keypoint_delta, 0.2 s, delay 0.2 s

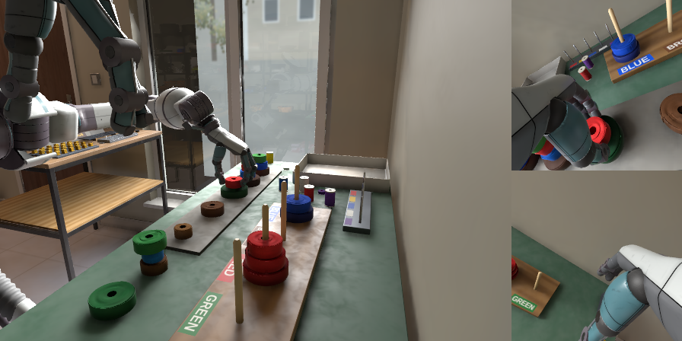R -174 32 315, 0 100 0, 94 0 -34, 119, tips 21 -14 152, 30 130 154, 6 130 155. L -75 334 1002, -1 100 0, -99 -1 14, 48, tips 22 -23 153, 30 -90 154, 5 -93 154. Base. Camera 1246, 0 29 96, 100 1 0

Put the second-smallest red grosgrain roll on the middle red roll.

R500500500t500500500 L511458441517500499486499499t501483498i500511498m500508499 B500500500
